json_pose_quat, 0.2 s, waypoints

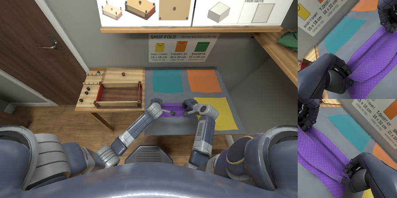R 418 -262 15, 0 0 -100, 98 20 0, 9, tips 15 35 124, 21 59 125, 4 59 125, -13 58 122, -28 61 109. L 423 -66 16, 0 0 -100, -98 22 0, 9, tips 15 -35 124, 21 -59 126, 4 -59 125, -13 -57 122, -28 -59 109. Base. Head 0 60. Camera 98 -1 724, 50 0 -87, 0 -100 0
{"right": {"position": [0.418, -0.262, 0.015], "rotation": [0.000, 0.632, 0.775, 0.001], "gripper": 0.009, "thumb": [0.015, 0.035, 0.124], "index": [0.021, 0.059, 0.125], "middle": [0.004, 0.059, 0.125], "ring": [-0.013, 0.058, 0.122], "little": [-0.028, 0.061, 0.109]}, "left": {"position": [0.423, -0.066, 0.016], "rotation": [0.000, 0.625, -0.781, 0.003], "gripper": 0.009, "thumb": [0.015, -0.035, 0.124], "index": [0.021, -0.059, 0.126], "middle": [0.004, -0.059, 0.125], "ring": [-0.013, -0.057, 0.122], "little": [-0.028, -0.059, 0.109]}, "base": [0.000, 0.000, 0.000], "head": [0.001, 1.048]}

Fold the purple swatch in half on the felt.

{"right": {"position": [0.414, -0.262, 0.015], "rotation": [-0.001, 0.632, 0.775, 0.001], "gripper": 0.022, "thumb": [0.015, 0.029, 0.124], "index": [0.021, 0.067, 0.125], "middle": [0.004, 0.065, 0.126], "ring": [-0.013, 0.063, 0.122], "little": [-0.027, 0.065, 0.109]}, "left": {"position": [0.420, -0.066, 0.014], "rotation": [0.001, 0.626, -0.780, 0.002], "gripper": 0.019, "thumb": [0.015, -0.031, 0.124], "index": [0.020, -0.065, 0.124], "middle": [0.004, -0.062, 0.125], "ring": [-0.013, -0.063, 0.122], "little": [-0.028, -0.064, 0.109]}}
